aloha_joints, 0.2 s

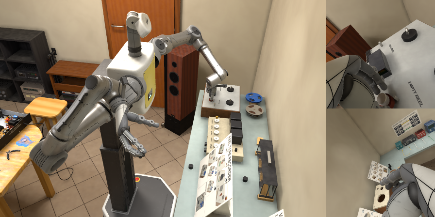R joints -45 66 108 144 -106 104 -49, 259 -531 669, 91 -9 -39, -16 -97 -16, 104, tips 9 -10 133, 25 112 135, 7 113 135, -11 113 131. L joints 48 77 -82 101 -128 84 -34, 434 510 138, 1 0 -100, 13 -99 0, 29, tips 15 -27 134, 26 -73 136, 7 -74 135, -11 -45 68. Torso joints 912. Base. Camera 451 -1179 1305, -17 77 -61, 98 21 -1
[0.833, 1.342, -1.432, 1.771, -2.235, 1.463, -0.601, 0.28, 0.015, -0.027, 0.134, 0.026, -0.073, 0.136, 0.007, -0.074, 0.135, -0.011, -0.045, 0.068, -0.787, 1.151, 1.889, 2.511, -1.850, 1.820, -0.857, 1.00, 0.009, -0.010, 0.133, 0.025, 0.112, 0.135, 0.007, 0.113, 0.135, -0.011, 0.113, 0.131, 0.912, 0.000, 0.000, 0.000]

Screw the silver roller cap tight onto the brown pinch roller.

[0.808, 1.276, -1.351, 1.586, -1.993, 1.590, -0.363, 0.28, 0.014, -0.028, 0.134, 0.026, -0.072, 0.136, 0.007, -0.073, 0.135, -0.010, -0.044, 0.070, -0.786, 1.149, 1.892, 2.512, -1.847, 1.821, -0.860, 1.00, 0.009, -0.010, 0.133, 0.025, 0.112, 0.135, 0.007, 0.113, 0.135, -0.011, 0.113, 0.131, 0.912, 0.000, 0.000, 0.000]
